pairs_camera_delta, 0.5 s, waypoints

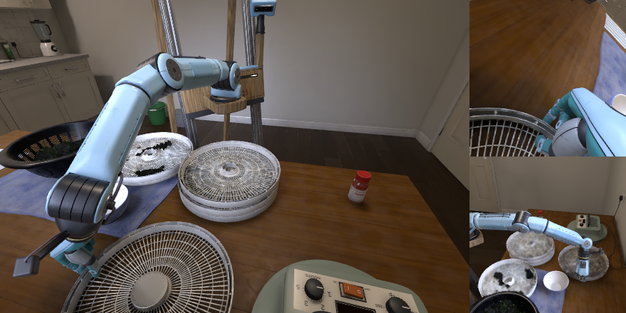R -333 261 492, 20 84 50, -96 5 29, 8, tips 16 30 123, 16 62 124, 6 43 74, -10 40 66, -22 39 59. Camera 500, -2 -84 -54

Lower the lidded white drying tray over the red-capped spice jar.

position x=+0 y=+2 z=+1 grip=-8 thumb thumb_x=-1 thumb_y=+0 thumb_z=+1 index index_x=-1 index_y=+3 index_z=+1 middle middle_x=+0 middle_y=+0 middle_z=+1 ring ring_x=-1 ring_y=+0 ring_z=+1 little little_x=+0 little_y=+0 little_z=+1
